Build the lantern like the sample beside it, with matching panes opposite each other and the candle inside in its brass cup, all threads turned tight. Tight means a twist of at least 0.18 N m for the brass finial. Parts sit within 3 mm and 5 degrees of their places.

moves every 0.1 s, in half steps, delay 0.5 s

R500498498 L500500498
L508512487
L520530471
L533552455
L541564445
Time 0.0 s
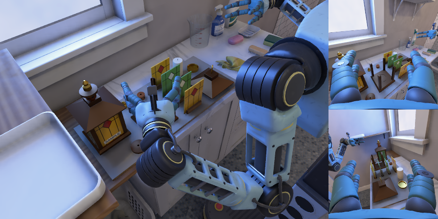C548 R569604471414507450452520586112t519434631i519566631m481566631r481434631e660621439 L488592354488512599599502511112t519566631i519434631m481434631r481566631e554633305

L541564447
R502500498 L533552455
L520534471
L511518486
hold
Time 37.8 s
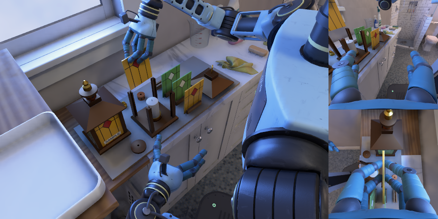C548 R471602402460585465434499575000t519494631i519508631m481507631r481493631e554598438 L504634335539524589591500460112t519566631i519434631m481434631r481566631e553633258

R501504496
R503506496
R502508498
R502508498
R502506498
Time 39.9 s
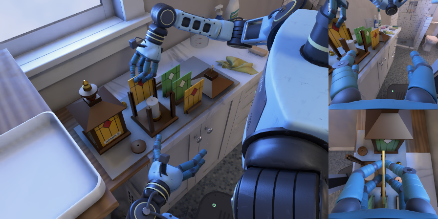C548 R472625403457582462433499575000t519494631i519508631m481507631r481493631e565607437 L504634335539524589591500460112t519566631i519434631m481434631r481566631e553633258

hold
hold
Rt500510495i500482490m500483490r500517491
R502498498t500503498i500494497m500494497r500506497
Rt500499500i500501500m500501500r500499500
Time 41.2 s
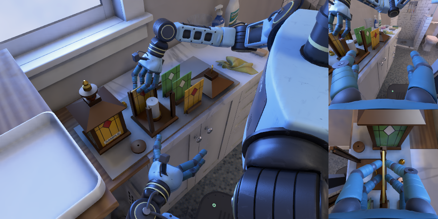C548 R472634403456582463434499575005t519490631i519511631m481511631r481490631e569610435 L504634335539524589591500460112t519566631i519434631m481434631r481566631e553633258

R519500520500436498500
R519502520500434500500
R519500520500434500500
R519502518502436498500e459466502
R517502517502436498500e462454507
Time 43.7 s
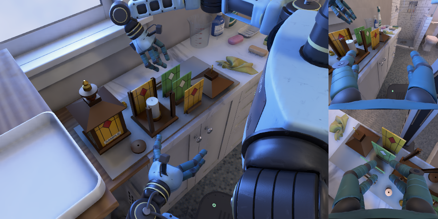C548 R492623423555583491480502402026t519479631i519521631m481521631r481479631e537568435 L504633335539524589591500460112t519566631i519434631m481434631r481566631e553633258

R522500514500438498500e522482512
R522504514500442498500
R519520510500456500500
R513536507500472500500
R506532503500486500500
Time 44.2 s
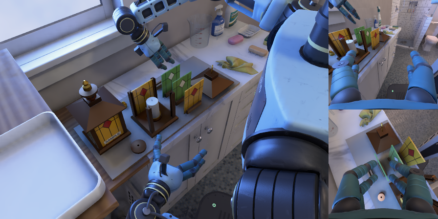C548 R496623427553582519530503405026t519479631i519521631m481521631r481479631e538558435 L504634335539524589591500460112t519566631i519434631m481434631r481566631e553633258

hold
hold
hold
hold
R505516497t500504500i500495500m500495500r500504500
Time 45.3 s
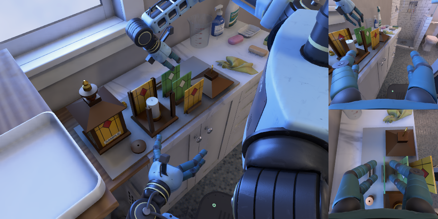C548 R500630431542582539566502425024t519480631i519520631m481520631r481479631e543557438 L504634335539524589591500460112t519566631i519434631m481434631r481566631e553633258

Rt500505500i500495500m500495500r500504500
Rt500505500i500495500m500495500r500504500
Rt500505500i500494500m500495500r500504500
Rt500499500i500499499m500500499r500504500
Ri500500499m500501499r500504500
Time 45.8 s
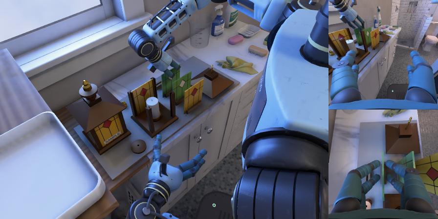C548 R501639430541582540566503425008t519488631i519512631m481512631r481486631e541562437 L504634335539524589591500460112t519566631i519434631m481434631r481566631e553633258

Rt500505498i500493497m500494497r500504498
Rt500512495i500483492m500484493r500513493
Rt500517492i500475487m500476488r500520488
R502496498t500517491i500474485m500476487r500522487
R502474498i500475486e502480498
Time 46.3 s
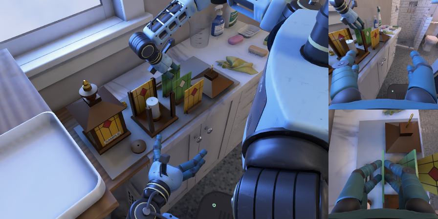C548 R501640430541582540566503425001t519491632i519508632m481509632r481490631e541562438 L504634335539524589591500460112t519566631i519434631m481434631r481566631e553633258

R503448496
R501424492500494500500
R500412488500486500500
R496420479500468500500
R491436470498454498500
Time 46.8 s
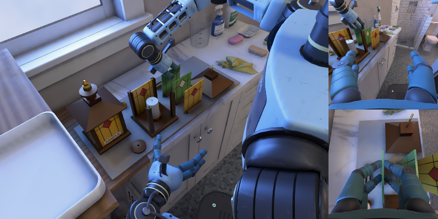C548 R501640431541582540566503425000t519493631i519507631m481507630r481492630e541562438 L504634335539524589591500460112t519566631i519434631m481434631r481566631e553633258

R489450461498442498500
R489454459498438498500
R489454459498436498500e509468496
R491454462498436498500e513466496
R491454462498436498500
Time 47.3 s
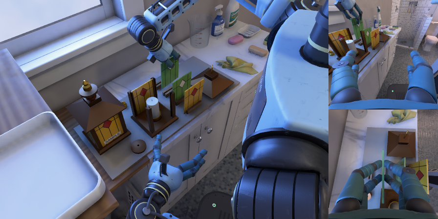C548 R500624428535582545575504434000t519493631i519507631m481507630r481492630e544555438 L504634335539524589591500460112t519566631i519434631m481434631r481566631e553633258

R491454462498436500500
R489454461498436500500
R489454461496436497500
R489454461496436497500
R491454464498436498500
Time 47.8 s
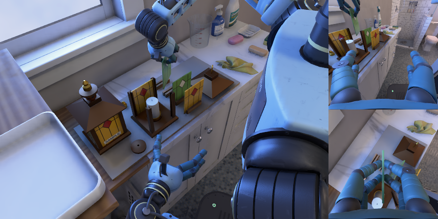C548 R497614420512582555597502476000t519493631i519507631m481507630r481492630e546548437 L504634335539524589591500460112t519566631i519434631m481434631r481566631e553633258

R491452464498438500500e533482508
R491456464498440500500e533486508
R492466468498446500500e529492509
R493482474498454500500e524502511
R495508483498470500500
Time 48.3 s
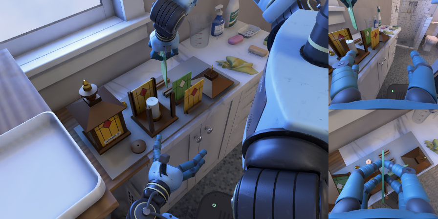C548 R493604412486584553597500525000t519493631i519507631m481507630r481492630e550543438 L504634335539524589591500460112t519566631i519434631m481434631r481566631e553633258

R498530491498484500500
R501530496
Rt500516492i500475485r500521489
R503504496
hold
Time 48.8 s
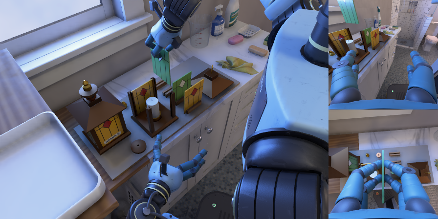C548 R491597405466584542578500563000t519493631i519507631m481507630r481492630e557541440 L504634335539524589591500460112t519566631i519434631m481434631r481566631e553633258

hold
hold
R502502500500498498500
R502506500501498496500
R504508501501498496500
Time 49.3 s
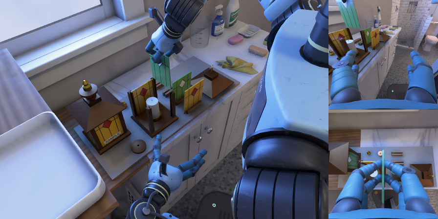C548 R490601404465585540575501566000t519493631i519507631m481506630r481492631e557543441 L504634335539524589591500460112t519566631i519434631m481434631r481566631e553633258

R504508501
R502506500
R502506500
R500504500
R500504500
R500504500
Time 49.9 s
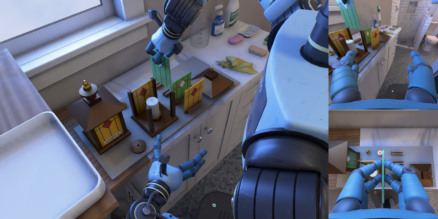C548 R490603404466585540574499567000t519493631i519507631m481506630r481492631e557544441 L504634335539524589591500460112t519566631i519434631m481434631r481566631e553633258

R500506498
R500508498
R502508498
R502506498
hold
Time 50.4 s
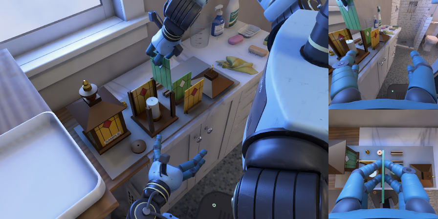C548 R490604405466585540574499567000t519493631i519507631m481506630r481492631e556544441 L504634335539524589591500460112t519566631i519434631m481434631r481566631e553633258

hold
hold
R505510493503500505500
R508524487509500508500
R510544488
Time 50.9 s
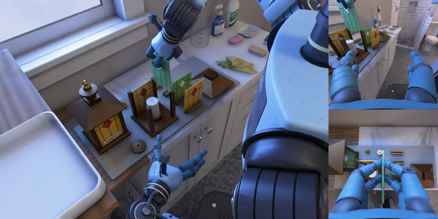C548 R490606405466585540574499567000t519493631i519507631m481506630r481492631e556545441 L504634335539524589591500460112t519566631i519434631m481434631r481566631e553633258

R505560493
R503572496
R502576498e474526495
R504576499
R504574499
R503568496
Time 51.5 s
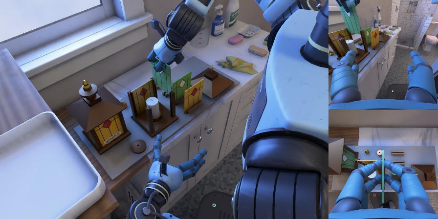C548 R491611403463583543575499567000t519493631i519507631m481506630r481492631e552547440 L504634335539524589591500460112t519566631i519434631m481434631r481566631e553633258

R502558498
R502542498
R502528498
hold
R502504498
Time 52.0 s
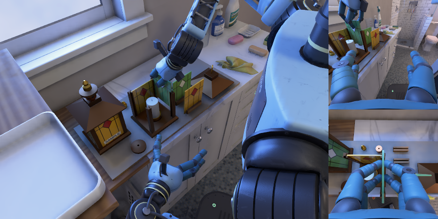C548 R491627403463582543575499567000t519493631i519507631m481506630r481492631e548552440 L504634335539524589591500460112t519566631i519434631m481434631r481566631e553633258

hold
hold
Rt500512494i500480489m500482490r500516492
Rt500504498i500493497m500494497r500506498
R502498500t500499500i500501500m500501500r500499500
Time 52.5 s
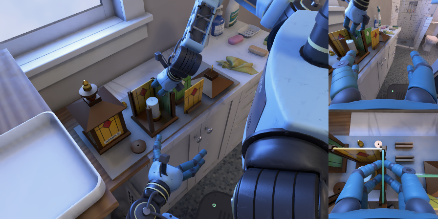C548 R491636403463582543575499567000t519493631i519507631m481506630r481492631e545557439 L504634335539524589591500460112t519566631i519434631m481434631r481566631e553633258

R502492500t500497500i500503500m500503500r500497500
R502466500t500495500i500505500m500505500r500495500
R502436500t500487500i500514500m500514500r500487500
R506418501498510502500t500489500i500512500m500512500r500490500
R511418504494520501500t500493500i500508499m500508500
R517444509487536502500
R520476514483548503500
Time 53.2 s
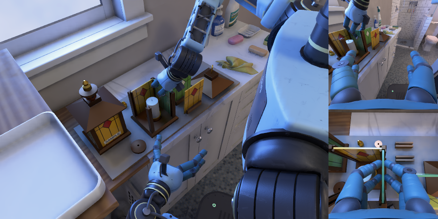C548 R491636403463583543574499567003t519490631i519510632m481509631r481489631e545556439 L504634335539524589591500460112t519566631i519434631m481434631r481566631e553633258

R523500517479556502500
R523506519479558502500e513506508
R525508519479558502500
R525506519479558504500
R527506517479558504500
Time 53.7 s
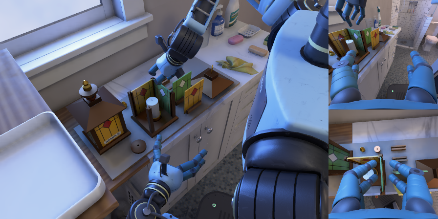C548 R493621404467584543581502559026t519479631i519521631m481521631r481479631e550551441 L504634335539524589591500460112t519566631i519434631m481434631r481566631e553633258

R527506519479558502500
R525508519479558502500
R525508519479558502500
R525508519479558502500
R527508519479558502500e540512514
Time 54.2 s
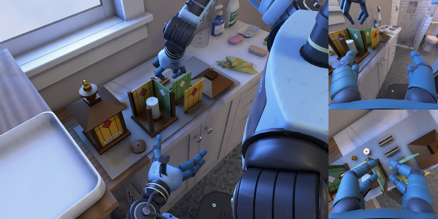C548 R498622408483590540598510518026t519479631i519521631m481521631r481479631e554553443 L504634335539524589591500460112t519566631i519434631m481434631r481566631e553633258

R527508519479558502500e541510512
R527506519479558502500
R525506517481554503500
R521506516483548503500
R518504512486536501500
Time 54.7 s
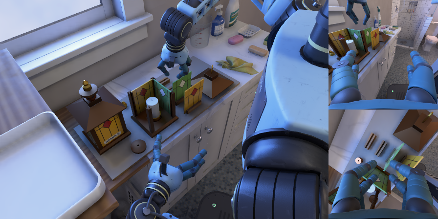C548 R503624413497596529595512472026t519479631i519521631m481521631r481479631e561557446 L504634335539524589591500460112t519566631i519434631m481434631r481566631e553633258

R513502508489526502500
hold
hold
R500500498500502500500
hold
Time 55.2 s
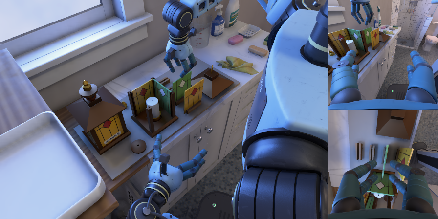C548 R509626417504599513574506433026t519479631i519521631m481521631r481479631e571560449 L504634335539524589591500460112t519566631i519434631m481434631r481566631e553633258

hold
R503516496t500505500i500496500m500495500r500505500
R503532496
R503542496t500505500r500505500
R500542498502500500500t500505500i500496500m500495500r500505500
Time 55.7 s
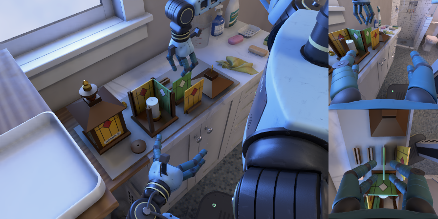C548 R510627418504600508566503425026t519479631i519521631m481521631r481479631e574561449 L504634335539524589591500460112t519566631i519434631m481434631r481566631e553633258

R502538498t500505500i500496500m500495500r500505500
R502534498t500505500r500505500
R502522498t500505500i500496500m500495500r500505500
Rt500505500i500496500m500495500r500505500
Rt500505500m500495500r500505500
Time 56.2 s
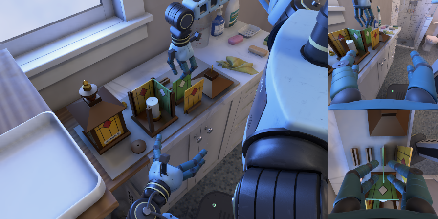C548 R510631418505600508566503425018t519484631i519518631m481517631r481483631e574562450 L504634335539524589591500460112t519566631i519434631m481434631r481566631e553633258

Rt500503500i500496500m500498500r500505500
Rt500499500i500496501m500501500r500505500
Rr500500499
Rt500505498i500496498m500492497r500506497
Rt500512495i500487493m500483493r500515492
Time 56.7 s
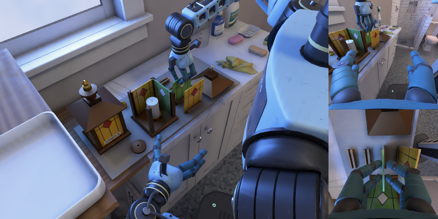C548 R511638418505600508566503425006t519491631i519513631m481510631r481490631e572564450 L504634335539524589591500460112t519566631i519434631m481434631r481566631e553633258

Rt500517492i500479488m500476488r500523487
R500494498i500478487m500476486r500524486
R501472496t500515492
R501446496i500479488
R503414496e513472498
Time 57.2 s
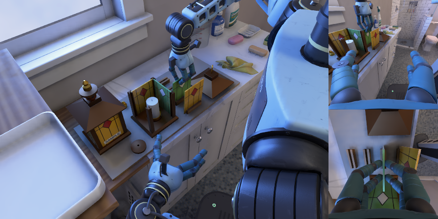C548 R511638418505600508566503425002t519492631i519510632m481510631r481492631e572564450 L504634335539524589591500460112t519566631i519434631m481434631r481566631e553633258

R503394496e511464496
R501380496
R499372496500504500500
R490374488500514500500
R480386478498526500500
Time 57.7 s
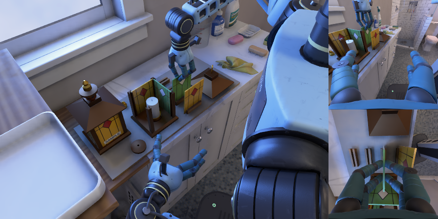C548 R510632418504600508566503425000t519495630i519509630m481508631r481494631e573563450 L504634335539524589591500460112t519566631i519434631m481434631r481566631e553633258

R464420465498542500500
R454456455498556500500e439460480
R446482449500564502500e433464477
R446494449500566502500e435470476
R446496449499566504500e438478474
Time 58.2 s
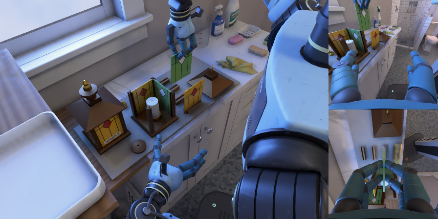C548 R509606417504600508562504422000t519495630i519509630m481508631r481494631e575556449 L504634335539524589591500460112t519566631i519434631m481434631r481566631e553633258

R448498450499566504500e440480470
R447496447499566504500
R446496449499566504500
R446496449497566506500
R446496449497566506500
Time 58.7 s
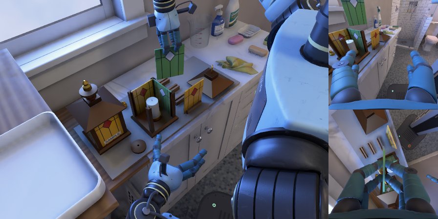C548 R499598407507600505523503403000t519495630i519509630m481508631r481494631e562547444 L504634335539524589591500460112t519566631i519434631m481434631r481566631e553633258

R446496449497566504500e449484460
R448496450499564504500e453482459
R450496452499562504500e457484459
R455496457499558504500
R465504467499544504500
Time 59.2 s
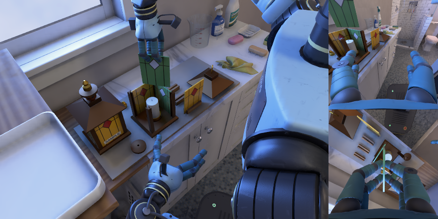C548 R485598395506600501467502406000t519495630i519509630m481508631r481494631e547543436 L504634335539524589591500460112t519566631i519434631m481434631r481566631e553633258

R478512478499530504500
R490510488
hold
hold
hold
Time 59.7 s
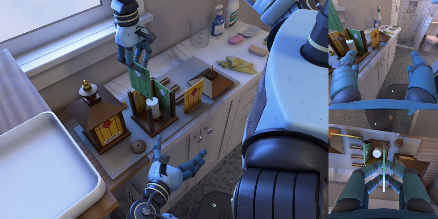C548 R475597386504600498431501427000t519495630i519509630m481508631r481494631e538540428 L504634335539524589591500460112t519566631i519434631m481434631r481566631e553633258

hold
R502500500
R504504501
R506506503500498502500
R506508501
R504508501500498502500
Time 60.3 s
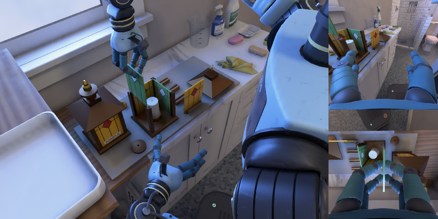C548 R472599384502600497425500434000t519495630i519509630m481508631r481494631e536541426 L504634335539524589591500460112t519566631i519434631m481434631r481566631e553633258

R502508498
R503506496i500480489m500475486
R505504497
R505502497
R505504497
R504506499
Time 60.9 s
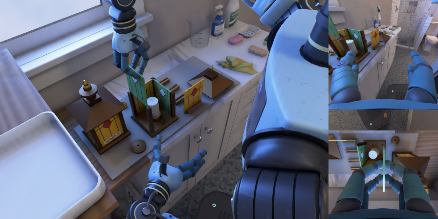C548 R473601384502600497425499433000t519495630i519509630m481508631r481494631e536541427 L504634335539524589591500460112t519566631i519434631m481434631r481566631e553633258

R504508499
R504508499
R502506498
hold
hold
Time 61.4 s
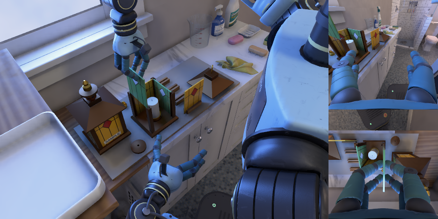C548 R473602384501600497426499433000t519495630i519509630m481508631r481494631e536542427 L504634335539524589591500460112t519566631i519434631m481434631r481566631e553633258

hold
R499510506494500497500
R494524511491500492500
R494544511e489524502
R497560506e490524500
